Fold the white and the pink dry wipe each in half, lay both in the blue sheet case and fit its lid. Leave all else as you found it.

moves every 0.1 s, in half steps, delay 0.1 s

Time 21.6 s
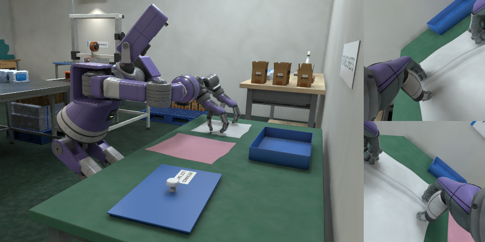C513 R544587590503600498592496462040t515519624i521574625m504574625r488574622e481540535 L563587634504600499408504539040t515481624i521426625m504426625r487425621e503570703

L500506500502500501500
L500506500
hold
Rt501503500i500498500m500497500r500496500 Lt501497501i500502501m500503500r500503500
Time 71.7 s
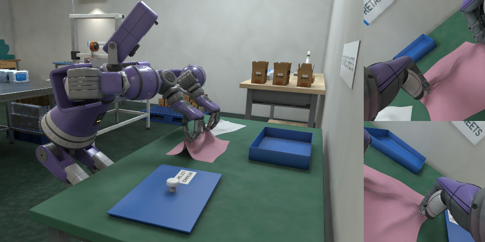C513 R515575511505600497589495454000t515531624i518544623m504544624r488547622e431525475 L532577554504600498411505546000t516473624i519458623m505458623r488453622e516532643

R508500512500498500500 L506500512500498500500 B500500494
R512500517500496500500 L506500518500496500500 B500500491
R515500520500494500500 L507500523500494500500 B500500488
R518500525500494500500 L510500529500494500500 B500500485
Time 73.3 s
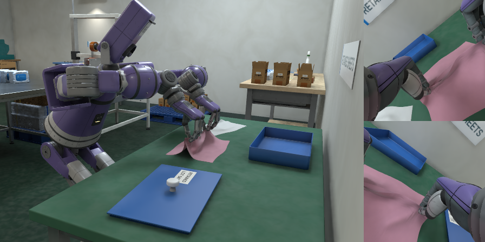C513 R515575511504600497589495454000t515531624i518544623m504544624r488547622e429524479 L532577555504600497411505546000t516473624i519458623m505457623r488453622e521532642

R517500524500494500500e520494511 L509500528e494504523 B500500486
R513500518 L506502521501496498500e497512516 B500500489
R512500514500496500500 L505502517e497506513 B500500491
R508498509 L502498510500498500500e498502509 B500500494
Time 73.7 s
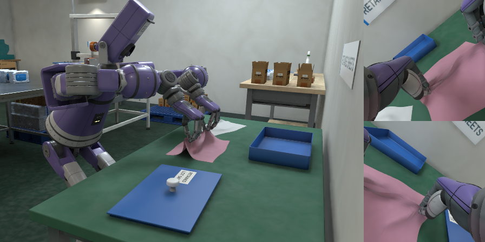C513 R515575511504600497589495454000t515531624i518544623m504544624r488547622e428523481 L532577555504600498412505546000t516473624i519458623m505457623r488453622e522532642

Le499500504
L502502501
hold
L500500500
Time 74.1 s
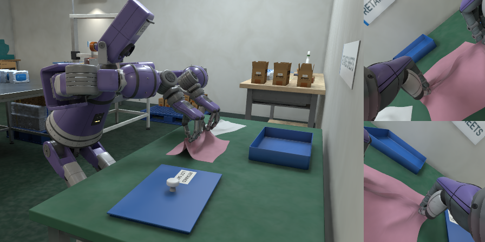C513 R515575511504600497589495454000t515531624i518544623m504544624r488547622e428523481 L532577555505600498412505547000t516473624i519458623m505457623r488453622e522533642

hold
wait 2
R513494493 L516492493
R528486484 L534482484
R543478475 L553474473
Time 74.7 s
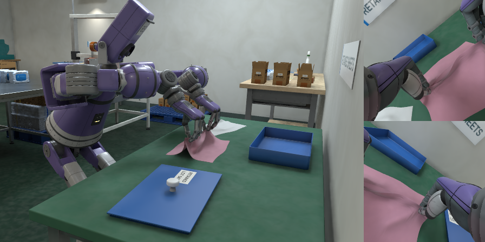C513 R516574510504600497589495454000t515531624i518544623m504544624r488547622e428523481 L533577554505600498412505546000t516473624i519458623m505458623r488453622e522532642

R552472470 L564468465
R559470468 L571464462e506492461
R559470468e531490525 L571462462
R559468468 L570460464
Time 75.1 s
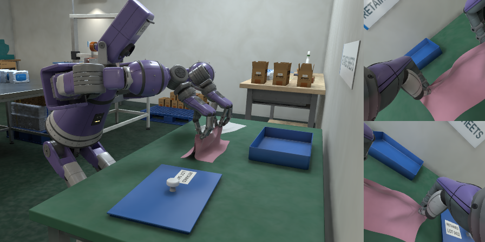C513 R526569505504600497589496454000t515531624i518544623m504544624r488547622e433522485 L545570548504600498412505546000t516473624i519458623m505458623r488453622e523530636

R552462470 L563456466
R538458479 L544454477
R523446488 L527444486
R511440496 L512438494e498480480
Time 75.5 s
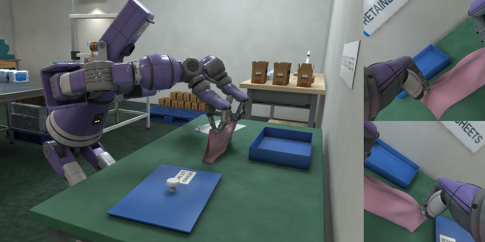C513 R536561499504600498589496454000t515531624i518544623m504544624r488547622e440520491 L558562541504600498412504547000t516473624i519458623m505457623r488453622e523526628

R504446498500500497500 L504446498
R499486502 L497486500
R491530505 L489530504
R474552513e479514475 L474554513500498500500
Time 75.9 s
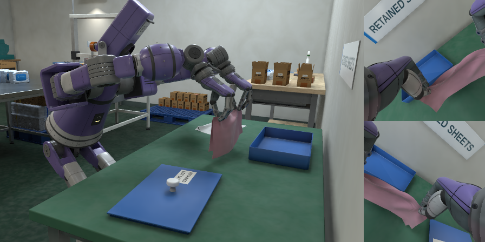C513 R538552498505600497589495454000t515531624i518544623m504544624r488547622e441517493 L560552540505600497412505546000t516473624i519458623m505457623r488453622e523523626

R459546519e470506471 L461546523
R445536527e460500467 L445536530
R438530532 L438528532
R437528534 L437528534
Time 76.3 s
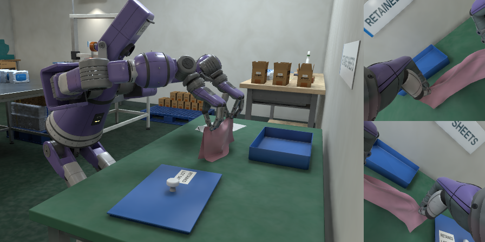C513 R530562502505600497589494454000t515531624i518544623m504544624r488547622e435519487 L552562544505600497411506546000t516473624i519458623m505457623r488453622e523526632

R438532532 L438532532
R439536531 L441536532e497520529
R442538530 L442538530
R443540529e477508484 L445540530
